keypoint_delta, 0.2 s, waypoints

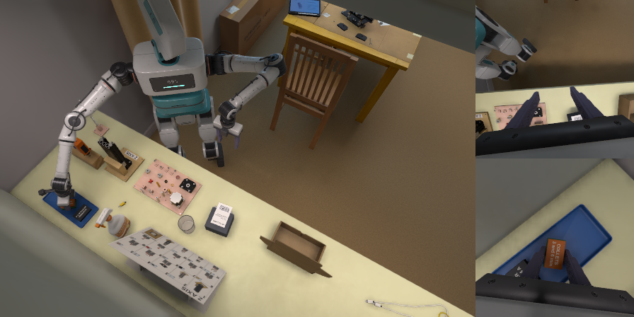R -896 1491 500, -32 95 -6, -19 0 98, 48. L -32 1221 730, 0 100 -1, 90 0 -44, 80. Base. Camera 2233, 1 89 46, 100 -1 0

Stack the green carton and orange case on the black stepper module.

R502477498499501505501500496 L500500500500500500500500500 B500500500
